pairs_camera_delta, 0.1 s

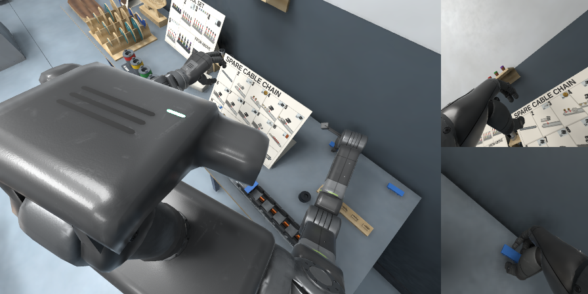R 511 -3 887, 3 46 89, 69 -65 31, 20, tips 15 22 124, 15 71 126, 6 44 74, -10 40 66, -21 39 60. L -10 -252 680, 53 -12 84, -47 78 41, 41, tips 15 -19 124, 24 -75 125, 6 -74 125, -10 -40 66, -22 -39 59. Base. Camera 817, -3 -46 -88

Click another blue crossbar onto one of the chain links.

R: position x=+0 y=+0 z=-1 rotation rx=+0.1 ry=+0.0 rz=-0.1 grip=-1 thumb thumb_x=+0 thumb_y=-1 thumb_z=+0 index index_x=+0 index_y=-1 index_z=+0 middle middle_x=+0 middle_y=+0 middle_z=+0 ring ring_x=+0 ring_y=+0 ring_z=+0 little little_x=+0 little_y=+0 little_z=-1 | L: position x=+0 y=+0 z=+0 rotation rx=+0.0 ry=+0.1 rz=+0.0 grip=+1 thumb thumb_x=+0 thumb_y=+0 thumb_z=+0 middle middle_x=+0 middle_y=-1 middle_z=+0 ring ring_x=+0 ring_y=+0 ring_z=-1 little little_x=+0 little_y=+0 little_z=+0 | base forward=+0 left=+0 turn_left=+0.0
